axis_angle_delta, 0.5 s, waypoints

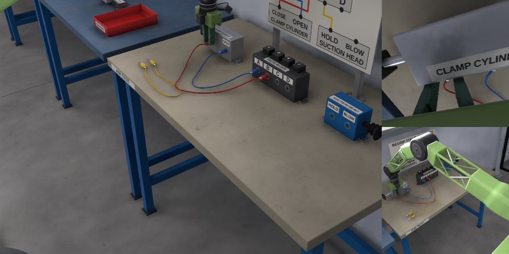R 1081 138 38, -1 0 -100, 1 -100 0, 26. Base. Camera 179 -1289 853, 40 71 -58, 85 -52 -5

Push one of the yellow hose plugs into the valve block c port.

position: -7.6 1.3 3.5; rotation: -0.01 0.00 1.00 21.7
